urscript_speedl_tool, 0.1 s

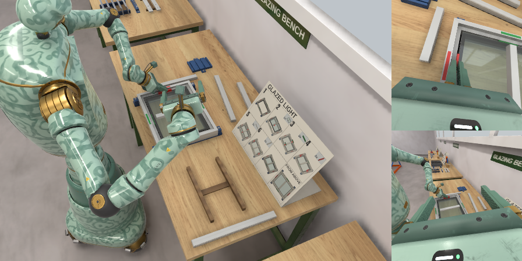R -44 707 769, -5 18 98, 95 -29 10, 110. L -157 1098 1202, 64 72 27, 37 1 -93, 5. Base. Camera 2017, 0 76 65, 100 0 0

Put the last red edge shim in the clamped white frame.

speedl(in_tool([0.000, 0.000, 0.000, 0.00, 0.00, 0.00]), a=5) # right
rq_move(0) # right
speedl(in_tool([-0.003, 0.002, 0.004, 0.03, 0.00, -0.03]), a=5) # left
rq_move(255) # left
set_base([0.000, 0.000, 0.00])
